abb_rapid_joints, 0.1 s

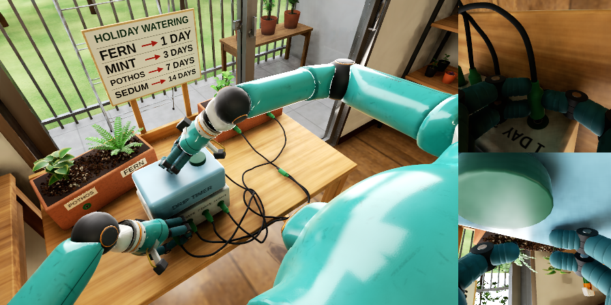R joints 93 34 -66 107 52 -65 -40, 509 121 170, 47 51 -72, -72 69 1, 26, tips 0 -22 130, 12 20 130, -12 21 131. L joints 33 72 -28 126 87 -61 -45, 370 182 34, 8 -55 -83, 7 83 -55, 7, tips 0 14 129, 12 -10 130, -12 -10 130. Torso joints 447. Base. Camera 48 233 616, 61 -38 -70, -55 -83 -2
T_ROB_R: MoveAbsJ [93.5,34.5,-66.0,106.9,51.8,-65.1,-39.9], vmax, fine, tool0;
T_ROB_R: g_MoveTo 25.9;
T_ROB_R: Set_thumb [0.0,-22.2,129.6];
T_ROB_R: Set_index [11.5,20.5,129.8];
T_ROB_R: Set_middle [-11.5,21.1,130.9];
T_ROB_L: MoveAbsJ [33.3,72.2,-28.4,126.1,86.8,-61.4,-45.0], vmax, fine, tool0;
T_ROB_L: g_MoveTo 6.6;
T_ROB_L: Set_thumb [0.0,13.6,129.0];
T_ROB_L: Set_index [11.5,-10.2,129.6];
T_ROB_L: Set_middle [-11.5,-9.9,129.8];
Set_torso [446.6];
Set_base [0.0,0.0,0.0];

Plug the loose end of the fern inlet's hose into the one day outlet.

T_ROB_R: MoveAbsJ [93.1,34.4,-66.4,106.7,51.4,-64.8,-40.1], vmax, fine, tool0;
T_ROB_R: g_MoveTo 26.4;
T_ROB_R: Set_thumb [0.0,-22.1,129.6];
T_ROB_R: Set_index [11.5,22.1,130.9];
T_ROB_R: Set_middle [-11.5,21.5,131.1];
T_ROB_L: MoveAbsJ [35.4,71.0,-29.0,123.5,87.7,-62.5,-47.9], vmax, fine, tool0;
T_ROB_L: g_MoveTo 0.0;
T_ROB_L: Set_thumb [0.0,-2.2,119.1];
T_ROB_L: Set_index [11.5,2.9,122.6];
T_ROB_L: Set_middle [-11.5,3.1,122.6];
Set_base [0.2,-0.2,0.0];
